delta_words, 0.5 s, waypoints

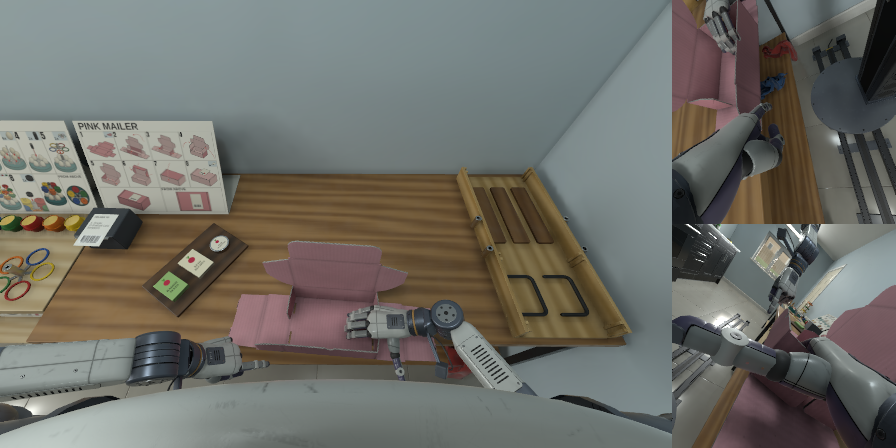R 69 746 173, -48 88 3, -88 -48 2, 69, tips 122 1 31, 20 84 125, 4 84 125, -12 85 122, -29 92 108. L -262 707 78, -32 94 -12, -87 -34 -34, 0, tips 26 -83 88, 26 -143 97, 6 -40 64, -9 -38 58, -20 -33 59. Base. Head 0 54. Camera 1524, 0 81 58, 100 0 0

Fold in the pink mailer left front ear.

R right 1 down 8 near 2 tipnear 1 tipright 1 close 3t500500500i501500500m501494501l500501500 L right 1 away 73 cw 10t500500500i499500500m500500500r500501501l500497497 B500500500 E499500
